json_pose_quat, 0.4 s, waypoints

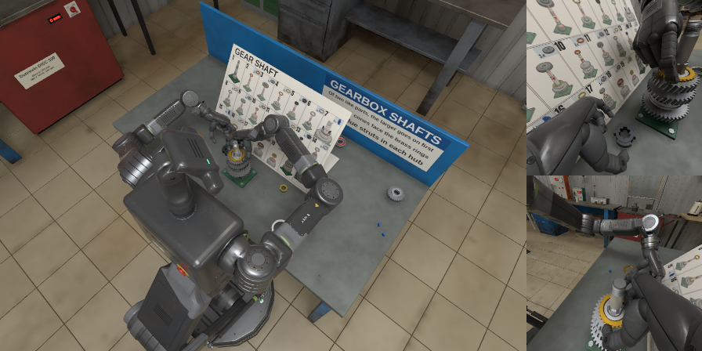R 349 160 921, -51 0 -86, 0 100 0, 40, tips 15 9 116, 15 84 116, 6 45 63, -11 42 56, -22 41 51. L 411 296 841, -31 -40 -86, -80 60 0, 44, tips 16 -6 120, 15 -88 121, 6 -43 74, -10 -40 66, -21 -39 59. Base. Camera -97 -366 1924, 38 33 -86, 65 -76 -1
{"right": {"position": [0.349, 0.160, 0.921], "rotation": [0.266, -0.001, -0.964, -0.001], "gripper": 0.040, "thumb": [0.015, 0.009, 0.116], "index": [0.015, 0.084, 0.116], "middle": [0.006, 0.045, 0.063], "ring": [-0.011, 0.042, 0.056], "little": [-0.022, 0.041, 0.051]}, "left": {"position": [0.411, 0.296, 0.841], "rotation": [0.234, 0.431, -0.864, 0.114], "gripper": 0.044, "thumb": [0.016, -0.006, 0.120], "index": [0.015, -0.088, 0.121], "middle": [0.006, -0.043, 0.074], "ring": [-0.010, -0.040, 0.066], "little": [-0.021, -0.039, 0.059]}, "base": [0.000, 0.000, 0.000]}

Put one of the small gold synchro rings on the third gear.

{"right": {"gripper": 0.039, "thumb": [0.014, 0.011, 0.116], "middle": [0.006, 0.045, 0.062], "ring": [-0.011, 0.043, 0.056], "little": [-0.021, 0.041, 0.051]}, "left": {"gripper": 0.071, "thumb": [0.016, 0.012, 0.123], "index": [0.016, -0.105, 0.124], "ring": [-0.010, -0.040, 0.065]}}
